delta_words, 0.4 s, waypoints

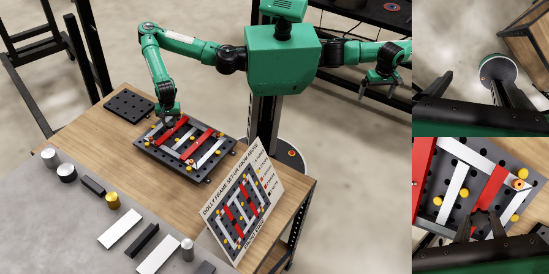R -204 1291 1274, 0 100 0, -100 0 -2, 36. L 668 1080 1209, 0 100 0, -100 0 -5, 110. Base. Camera 1411, -2 74 68, 100 3 0

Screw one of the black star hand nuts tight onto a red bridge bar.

R right 10 down 6 away 5 ccw 3 tipright 1 close 10 L right 0 tipaway 0 B500500500
